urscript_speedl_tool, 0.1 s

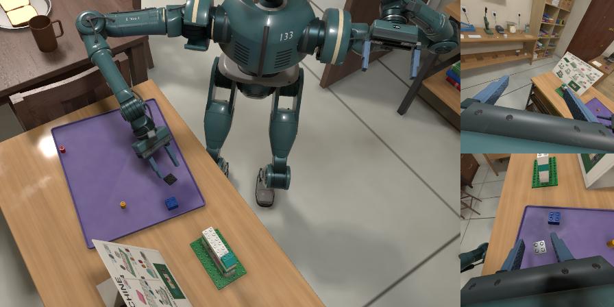R -121 1192 756, 49 73 -49, -71 0 -71, 52. L 444 799 818, -16 36 -92, -99 -2 16, 110. Base. Camera 1264, 5 82 57, 100 -6 0

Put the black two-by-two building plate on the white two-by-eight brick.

speedl(in_tool([-0.044, -0.004, 0.004, 0.03, 0.01, -0.05]), a=5) # right
rq_move(134) # right
speedl(in_tool([0.000, 0.000, 0.000, 0.00, 0.00, 0.00]), a=5) # left
rq_move(0) # left
set_base([0.000, 0.000, 0.00])
